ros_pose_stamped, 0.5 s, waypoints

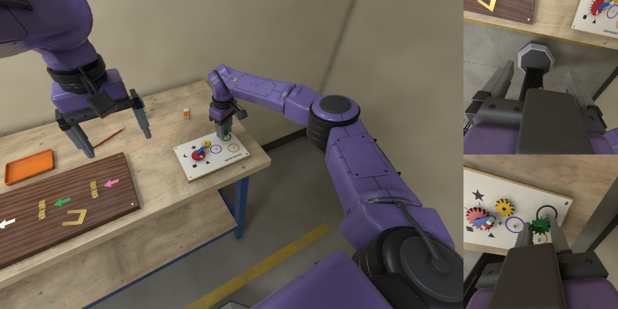R 645 -290 53, 0 0 -100, 43 -90 0, 34. L 478 14 312, 0 0 -100, 0 -100 0, 94. Camera 118 -37 612, 57 -31 -76, -48 -88 0
right_pose: {position: {x: 0.6453, y: -0.2904, z: 0.0533}, orientation: {x: -0.976, y: -0.220, z: -0.002, w: 0.000}}
right_gripper: {position: 0.0338}
left_pose: {position: {x: 0.4780, y: 0.0139, z: 0.3123}, orientation: {x: -1.000, y: 0.000, z: 0.000, w: 0.000}}
left_gripper: {position: 0.0940}

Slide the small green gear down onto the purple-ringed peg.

right_pose: {position: {x: 0.6149, y: -0.2440, z: 0.0483}, orientation: {x: -0.933, y: -0.359, z: -0.001, w: 0.002}}
right_gripper: {position: 0.0003}
left_pose: {position: {x: 0.4774, y: 0.0132, z: 0.3124}, orientation: {x: -1.000, y: 0.000, z: 0.000, w: 0.000}}
